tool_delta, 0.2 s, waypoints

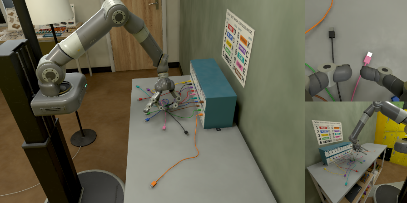R 46 786 1092, 11 82 -56, -98 -2 -21, 12, tips 0 -19 158, 30 125 157, 0 16 160, -30 124 157. Base. Camera 893, -3 55 83, 100 5 0

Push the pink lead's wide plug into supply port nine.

R491508510493486511501t500500500i500499501m500500500r500499501 B500500500
